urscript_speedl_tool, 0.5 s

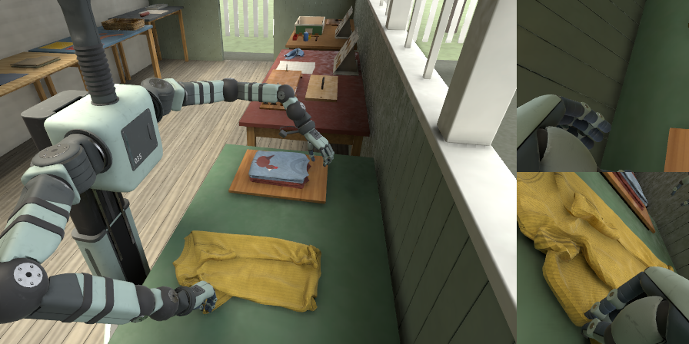R -165 797 503, 6 100 8, 57 -10 81, 0, tips 12 32 104, 18 41 105, 3 38 105, -11 38 102. L 211 646 982, 17 98 -4, -66 15 74, 44, tips 13 -11 104, 18 -68 105, 3 -68 105, -10 -68 102. Base. Camera 1610, -1 58 82, 100 2 0

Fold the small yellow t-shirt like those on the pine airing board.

speedl(in_tool([0.002, -0.051, -0.056, 0.01, 0.00, -0.01]), a=5) # right
rq_move(254) # right
set_thumb([0.000, 0.000, 0.000]) # right
set_index([0.000, 0.000, 0.000]) # right
set_middle([0.000, 0.000, 0.000]) # right
set_ring([0.000, 0.000, 0.000]) # right
speedl(in_tool([0.000, 0.000, 0.000, 0.00, 0.00, 0.00]), a=5) # left
rq_move(115) # left
set_thumb([0.000, 0.000, 0.000]) # left
set_index([0.000, 0.000, 0.000]) # left
set_middle([0.000, 0.000, 0.000]) # left
set_ring([0.000, 0.000, 0.000]) # left
set_base([0.000, 0.000, 0.000])
